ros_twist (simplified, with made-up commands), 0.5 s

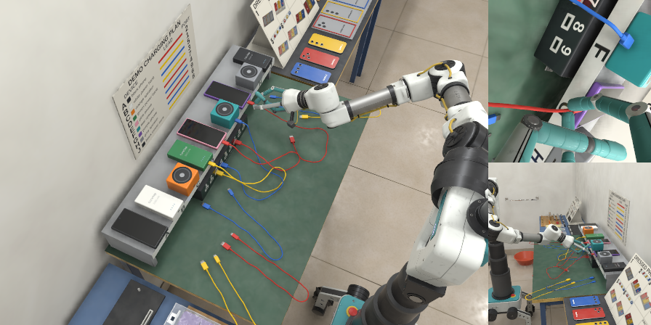R 672 -415 116, 82 -2 -58, 58 -2 82, 34, tips 0 53 154, 3 2 197, -11 4 199. Base. Camera 223 572 1385, 25 -49 -83, -90 -44 -1

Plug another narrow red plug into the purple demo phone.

twist: {linear: {x: 0.011, y: -0.003, z: 0.005}, angular: {x: -0.01, y: 0.00, z: 0.05}}
gripper: {position: 0.031}
thumb: {thumb_x: 0.000, thumb_y: 0.000, thumb_z: 0.000}
index: {index_x: 0.000, index_y: 0.000, index_z: 0.000}
middle: {middle_x: 0.000, middle_y: 0.000, middle_z: 0.000}
cmd_vel: {linear: {x: 0.000, y: 0.000}, angular: {z: 0.000}}
